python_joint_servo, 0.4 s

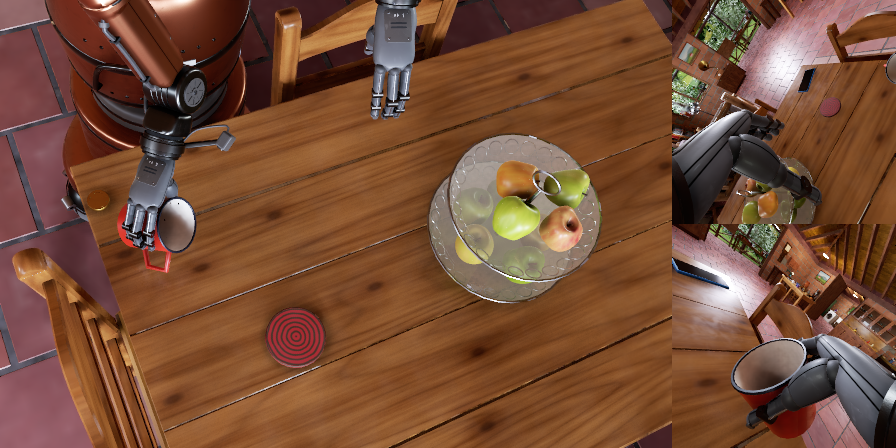R joints -27 62 -1 110 60 -58 -12, 527 9 890, 35 7 -93, 81 -52 27, 77, tips 13 -10 103, 18 79 105, 3 80 106, -11 76 102. L joints 7 -3 -6 118 -19 26 -5, 432 304 1142, 0 0 -100, -100 0 0, 81, tips 13 10 103, 18 -89 104, 3 -89 105, -11 -90 102. Torso joints 149. Camera 958 55 1976, -35 19 -92, 12 98 16
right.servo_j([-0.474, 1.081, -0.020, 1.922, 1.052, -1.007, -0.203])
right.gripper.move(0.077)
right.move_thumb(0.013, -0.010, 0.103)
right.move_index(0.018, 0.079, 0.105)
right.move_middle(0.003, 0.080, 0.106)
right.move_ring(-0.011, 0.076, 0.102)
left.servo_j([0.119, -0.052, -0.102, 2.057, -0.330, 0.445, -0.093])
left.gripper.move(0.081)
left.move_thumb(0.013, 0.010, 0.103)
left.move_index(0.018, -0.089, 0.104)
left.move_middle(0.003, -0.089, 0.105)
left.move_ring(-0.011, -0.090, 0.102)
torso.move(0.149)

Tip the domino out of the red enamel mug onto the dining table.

right.servo_j([-0.565, 1.153, -0.045, 1.802, 1.383, -1.107, -0.580])
right.gripper.move(0.061)
right.move_thumb(0.012, 0.019, 0.107)
right.move_index(0.018, 0.055, 0.103)
right.move_middle(0.004, 0.072, 0.105)
right.move_ring(-0.010, 0.072, 0.102)
left.servo_j([0.119, -0.053, -0.103, 2.057, -0.328, 0.445, -0.095])
